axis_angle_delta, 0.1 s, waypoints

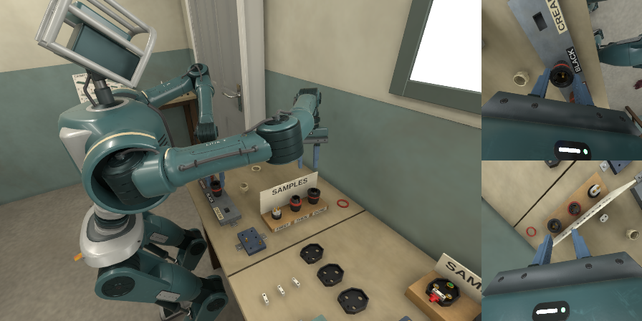R 545 -187 172, -12 -23 -97, -88 48 -1, 38. L 277 -2 77, 0 0 -100, -79 61 0, 42. Base. Camera 103 -684 598, 33 79 -53, 90 -43 -8

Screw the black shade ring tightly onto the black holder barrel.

right position: 0.0 0.1 0.0; rotation: 0.02 -0.99 -0.12 0.2
left position: 0.0 0.0 0.1; rotation: 0.00 0.00 -1.00 33.0; gripper: 3.8
base: -0.1 0.0 0.0
